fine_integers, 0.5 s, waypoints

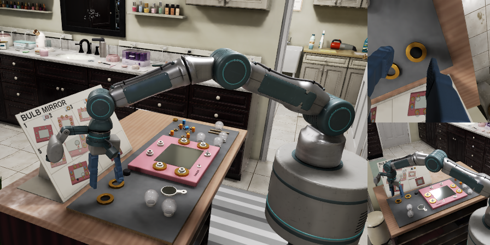R 417 665 83, 3 9 -100, 27 96 10, 62. Base. Camera -321 1061 609, 65 -67 -37, -70 -71 6
41682,66484,8261,4344,30935,1495,6246,0,0,0

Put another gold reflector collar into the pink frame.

41604,66431,2552,4346,30938,1491,6246,4,-23,0
